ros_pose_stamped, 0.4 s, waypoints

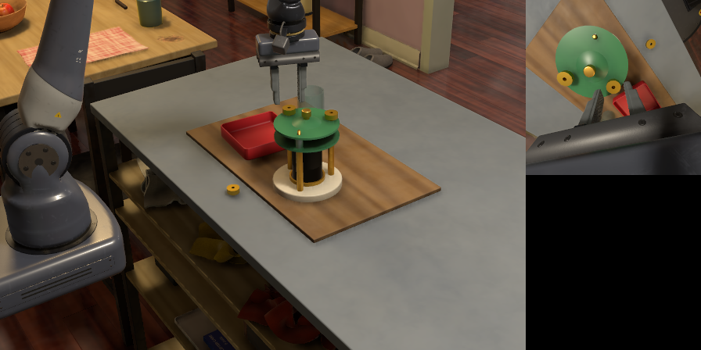R 527 -86 185, 0 -1 -100, -91 41 0, 36. Base. Camera -214 -1224 842, 44 73 -52, 85 -53 -4
pose: {position: {x: 0.5271, y: -0.0858, z: 0.1848}, orientation: {x: 0.544, y: -0.839, z: 0.002, w: 0.004}}
gripper: {position: 0.0362}
base: {forward: 0.0000, left: 0.0000, turn_left: 0.000}

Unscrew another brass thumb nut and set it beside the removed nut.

pose: {position: {x: 0.5264, y: -0.0854, z: 0.1629}, orientation: {x: 0.545, y: -0.839, z: 0.002, w: 0.004}}
base: {forward: -0.0001, left: 0.0000, turn_left: 0.000}
